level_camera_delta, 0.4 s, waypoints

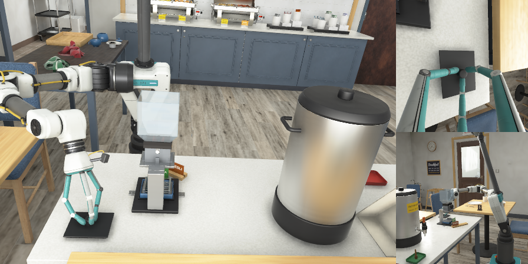R -269 673 723, 26 87 -41, -49 -25 -84, 20, tips 0 -16 199, 14 8 200, -14 9 199. Base. Camera 700, 3 45 89, 100 -8 0

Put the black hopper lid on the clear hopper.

R510434503500500500485t500512497i484491493m517489493 B500500500
